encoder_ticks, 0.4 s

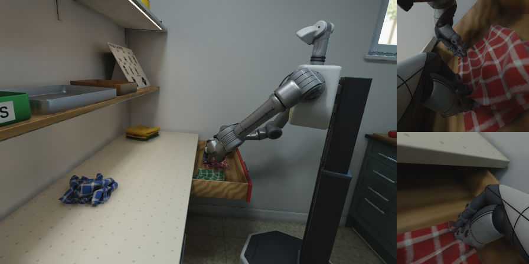R joints 21 20 -31 70 -4 -54 69, 689 -275 707, 8 12 -99, 89 -45 2, 0, tips 18 45 134, 24 59 135, 6 58 135, -11 54 131. L joints 44 13 -86 59 -8 -12 59, 626 -114 704, 26 -14 -96, -48 84 -25, 0, tips 17 -39 135, 26 -55 136, 7 -56 137, -11 -52 132. Torso joints 801. Base. Camera 54 1237 1313, 42 -87 -26, -89 -46 7
2289,2274,1699,2848,2004,1437,2831,0,18,45,134,24,59,135,6,58,135,-11,54,131,2553,2198,1068,2715,1958,1912,2717,0,17,-39,135,26,-55,136,7,-56,137,-11,-52,132,801,0,0,2048

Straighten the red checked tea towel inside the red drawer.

2289,2274,1700,2848,2004,1437,2831,21,15,30,134,24,72,136,6,71,135,-11,72,132,2571,2206,1038,2731,1983,1891,2725,29,14,-25,134,26,-73,136,7,-78,137,-11,-74,132,801,0,0,2048
